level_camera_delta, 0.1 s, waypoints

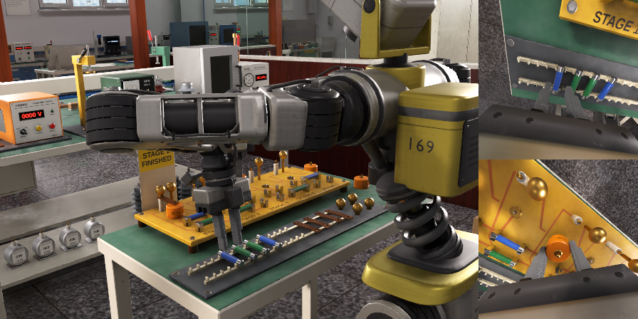R -15 408 1291, 0 100 0, -1 0 100, 43. L -33 431 939, 12 98 -13, 74 0 67, 27. Base. Camera 483, -1 27 96, 100 3 0

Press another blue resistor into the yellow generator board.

R499502499500500500490 L500501500500500500500 B500500501
